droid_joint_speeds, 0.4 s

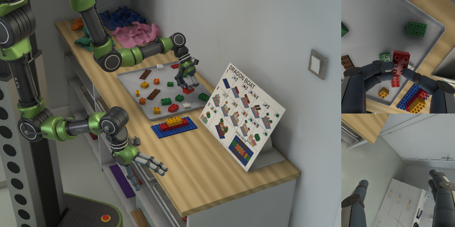R joints 6 -1 116 0 -106 -1, 560 -267 974, 75 -7 -66, 66 -5 75, 126, tips 0 -75 146, 12 74 147, -12 74 147. L joints 50 10 86 38 -83 106, 435 532 844, 0 0 -100, 92 -40 0, 14, tips 0 16 129, 12 -15 131, -12 -16 131. Torso joints 697. Base. Camera 1057 -1452 2106, -28 78 -56, 94 33 0

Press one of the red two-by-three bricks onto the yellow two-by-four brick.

[0.00, 0.00, 0.00, 0.00, 0.00, 0.00, 0.00, 0.000, 0.000, 0.000, 0.000, 0.000, 0.000, 0.000, 0.000, 0.000, -0.57, -0.23, 0.36, -0.02, -0.06, 0.14, 1.00, 0.000, -0.003, 0.000, 0.000, 0.000, 0.000, 0.000, 0.002, 0.001, 0.000, 0.000, 0.000, 0.000]
